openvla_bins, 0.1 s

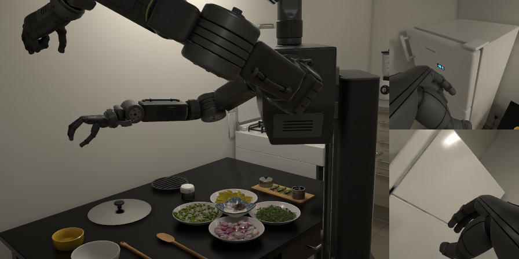R -371 35 1341, -53 84 -14, -75 -54 -37, 24, tips 13 21 105, 18 58 105, 3 58 105, -10 58 102, -24 59 92. L -307 -167 874, -14 61 78, 97 -9 24, 30, tips 12 -10 105, 12 -68 105, 5 -36 63, -8 -34 55, -18 -33 49. Base. Camera 728, -4 -97 -23

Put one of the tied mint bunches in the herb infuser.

127 129 127 128 128 128 76 128 128 128 128 128 128 128 128 128 128 128 128 128 128 128 127 129 126 128 128 128 94 128 128 128 128 128 128 128 128 128 128 128 128 128 128 128 124 125 126
